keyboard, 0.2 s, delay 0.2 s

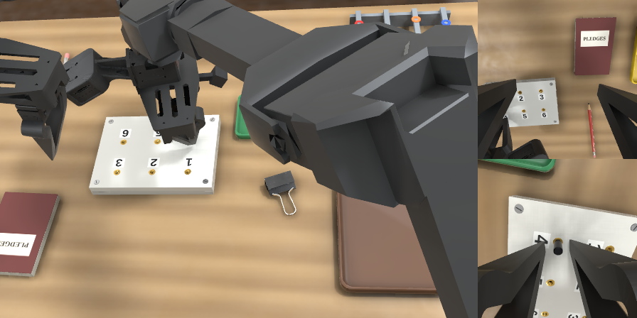R -125 558 442, -1 100 -1, 16 -1 -99, 20. L -256 422 336, 0 100 0, -98 0 20, 66. Camera 592, -9 81 58, 99 11 0

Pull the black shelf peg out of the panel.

R> d1 w2 e26
